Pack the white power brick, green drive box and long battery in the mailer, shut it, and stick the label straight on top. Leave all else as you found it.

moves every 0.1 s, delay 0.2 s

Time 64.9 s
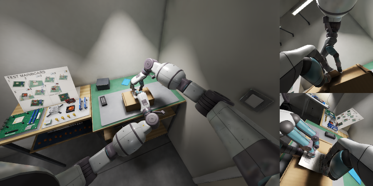C544 R496645406505600502400506493014t521541653i530574654m506576654e585591322 L497641385468555577530583453013t521460653i530428654m506427654e427656267

R501510501 L502498496t501501500
Rm499501501 L503498494t501499500
L504498492t500497500
Ri500511503m500500501 Lt500496500
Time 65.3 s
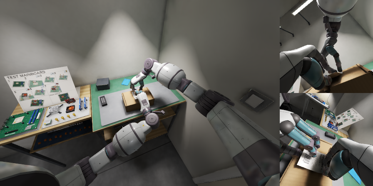C544 R496645406506600502400506493014t521541653i530574654m506576654e585591322 L497641385468555577530583453020t522466653i530426654m506425654e427656267

L504498494t499496500
Lt499496499
Ri500512502 L503498497
Lt499497499
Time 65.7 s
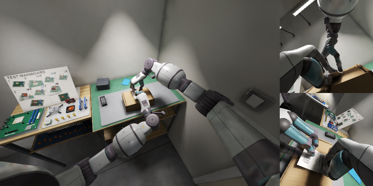C544 R496645406506600501400506493014t521541653i530574655m505576655e585591322 L497641383468555577530583453018t522464654i530426654m506425654e428656266

Lt499497499
R501510500m500499500
Ri499512503 L502500497
L502500496
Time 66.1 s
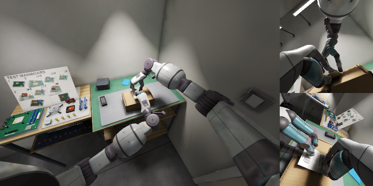C544 R496645406506600502400506493014t521541653i530575654m506576655e585591322 L497640383468555577530583453016t522462653i530426654m506425654e428656266

L503499495
L502500496
Rm500499499
L500502501
